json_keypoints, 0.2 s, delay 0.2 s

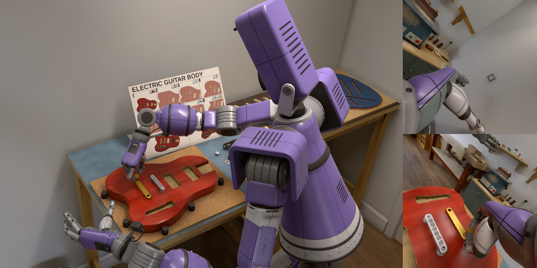R 549 54 85, -2 2 -100, -1 100 2, 5, tips 18 32 106, 18 60 108, 7 45 63, -10 42 56. L 431 432 309, 72 -70 0, -69 -71 12, 96, tips 15 12 123, 21 -106 124, 4 -106 125, -13 -107 122. Base. Camera -185 1080 1181, 35 -74 -58, -89 -46 5
{"right": {"points": [551.8, 50.9, 205.2, 549.2, 41.3, 85.0, 548.9, 66.4, 85.6], "thumb": [17.6, 32.4, 106.1], "index": [18.0, 60.4, 108.0], "middle": [6.6, 44.6, 63.0], "ring": [-9.9, 42.4, 55.9]}, "left": {"points": [344.3, 515.3, 308.4, 390.5, 390.5, 316.1, 470.6, 473.2, 301.8], "thumb": [15.0, 12.0, 123.1], "index": [21.1, -105.6, 124.2], "middle": [4.0, -106.2, 125.3], "ring": [-12.5, -106.9, 121.5]}, "base": [0.0, 0.0, 0.000]}

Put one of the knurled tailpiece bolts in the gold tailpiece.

{"right": {"points": [551.4, 51.7, 196.4, 548.7, 44.5, 76.2, 548.4, 64.5, 76.7], "thumb": [17.6, 37.5, 103.8], "index": [19.2, 53.4, 105.3], "middle": [6.6, 44.7, 63.0], "ring": [-9.9, 42.0, 56.2]}, "base": [-0.1, -0.2, 0.000]}
